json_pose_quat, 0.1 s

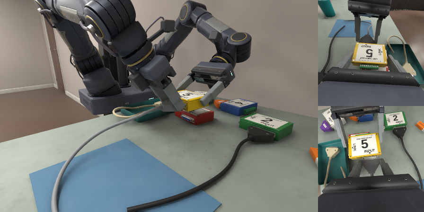R 631 -165 881, 5 57 -82, 100 -8 1, 54. L 616 -89 880, -4 -84 -53, -100 4 0, 102. Camera 963 -428 1007, -79 54 -31, 57 82 -2
{"right": {"position": [0.631, -0.165, 0.881], "rotation": [0.201, -0.700, -0.647, -0.224], "gripper": 0.054}, "left": {"position": [0.616, -0.089, 0.880], "rotation": [0.349, 0.605, -0.633, 0.334], "gripper": 0.102}}

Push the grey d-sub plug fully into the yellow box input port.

{"right": {"position": [0.631, -0.152, 0.882], "rotation": [0.220, -0.675, -0.668, -0.224], "gripper": 0.044}, "left": {"position": [0.612, -0.099, 0.880], "rotation": [0.358, 0.598, -0.635, 0.335], "gripper": 0.091}}
